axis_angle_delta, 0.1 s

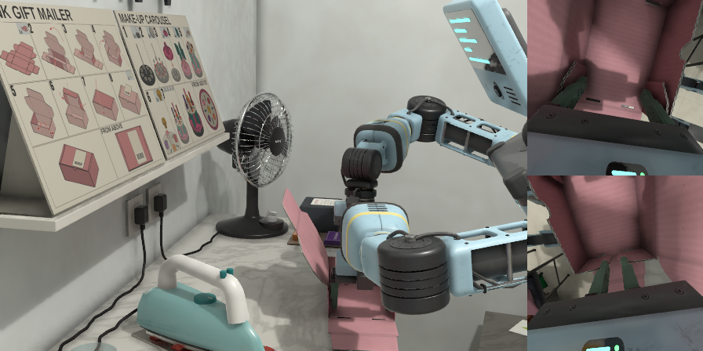R 491 -138 70, 0 7 -100, 99 13 1, 22. L 469 29 27, 6 -40 -91, -99 -14 -1, 96. Base. Camera 388 1388 558, 20 -96 -20, -98 -21 1

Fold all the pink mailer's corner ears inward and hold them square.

right position: -0.1 -0.2 -1.6; rotation: -0.49 0.84 -0.22 1.0; gripper: 2.4
left position: 0.1 -0.2 0.0; rotation: -0.09 0.01 -1.00 0.5; gripper: 10.0
base: 0.0 0.0 0.0
